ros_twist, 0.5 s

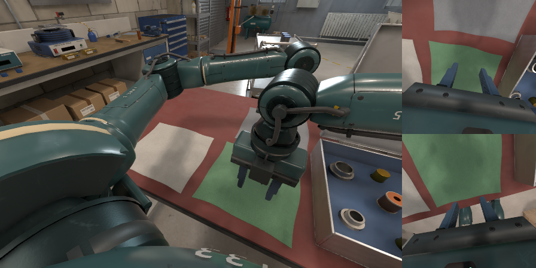R 311 107 106, 1 0 -100, 23 -97 1, 49. L 496 157 105, 0 1 -100, 22 -97 -1, 50. Base. Head 43 40. Camera 91 59 415, 56 52 -64, 68 -73 0

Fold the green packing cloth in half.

right_twist: {linear: {x: -0.004, y: 0.017, z: -0.004}, angular: {x: 0.00, y: 0.02, z: 0.03}}
right_gripper: {position: 0.049}
left_twist: {linear: {x: -0.001, y: 0.008, z: -0.003}, angular: {x: -0.01, y: 0.01, z: 0.02}}
left_gripper: {position: 0.050}
cmd_vel: {linear: {x: 0.000, y: 0.000}, angular: {z: 0.000}}
head: {pan: 0.00, tilt: 0.00}
